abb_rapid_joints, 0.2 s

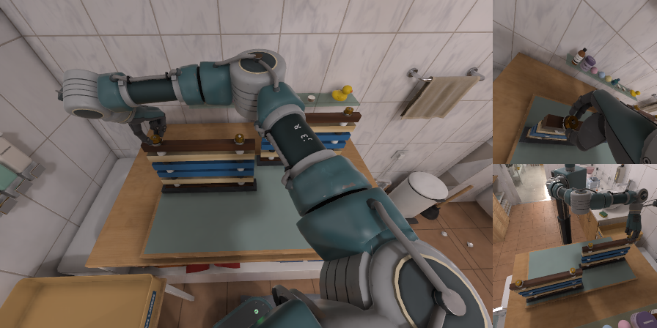R joints 99 16 -97 80 65 -101 111, 635 -31 1148, 0 0 -100, 65 -76 0, 25, tips 15 27 124, 24 67 125, 6 67 125, -10 43 56, -22 41 51. Torso joints 812. Base. Head -32 50. Camera 121 -42 1529, 55 -34 -76, -53 -85 0
MoveAbsJ [98.7,15.5,-97.2,79.5,64.5,-100.7,110.7], vmax, fine, tool0;
g_MoveTo 25.1;
Set_thumb [15.0,27.3,123.5];
Set_index [24.0,67.3,124.8];
Set_middle [5.9,67.5,124.9];
Set_ring [-10.0,42.7,56.0];
Set_little [-21.9,41.5,50.8];
Set_torso [812.1];
Set_base [0.0,0.0,0.0];
Set_head [-32.0,49.6];

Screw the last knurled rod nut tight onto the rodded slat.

MoveAbsJ [99.8,23.4,-98.0,89.3,61.4,-86.7,92.6], vmax, fine, tool0;
g_MoveTo 34.8;
Set_thumb [15.0,22.4,124.1];
Set_index [24.0,72.1,125.4];
Set_middle [5.9,72.4,124.6];
Set_ring [-10.0,41.5,61.7];
Set_little [-21.4,39.9,55.8];
Set_torso [810.4];
Set_base [-0.1,0.0,0.0];
